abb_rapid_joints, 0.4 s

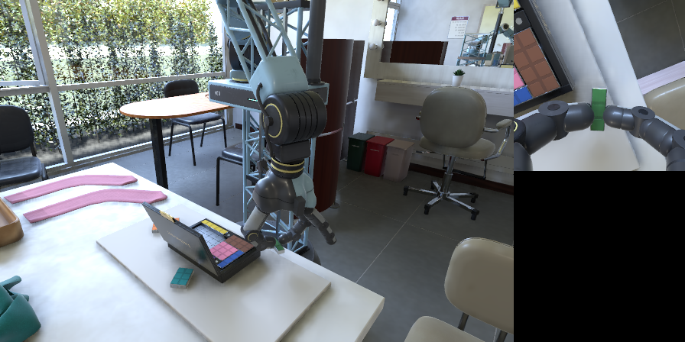R joints -35 57 28 90 -34 50 -83, 481 559 48, -5 -14 -99, -94 33 0, 8, tips 0 -17 158, 30 113 166, 0 14 160, -30 113 166. Torso joints 563. Base. Camera 887 933 438, -63 -68 -38, -74 68 1
MoveAbsJ [-35.5,57.1,27.6,89.8,-33.9,50.3,-82.5], vmax, fine, tool0;
g_MoveTo 7.8;
Set_thumb [0.0,-17.4,157.9];
Set_index [30.3,113.5,166.2];
Set_middle [0.0,13.7,160.0];
Set_ring [-30.3,113.4,166.1];
Set_torso [562.5];
Set_base [0.0,0.0,0.0];

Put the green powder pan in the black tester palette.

MoveAbsJ [-35.3,50.9,21.6,97.2,-19.4,43.7,-49.9], vmax, fine, tool0;
g_MoveTo 0.0;
Set_thumb [0.0,-15.6,156.5];
Set_index [30.3,110.1,167.9];
Set_middle [0.0,11.0,158.1];
Set_ring [-30.3,110.4,168.1];
Set_base [-0.1,0.0,0.0];
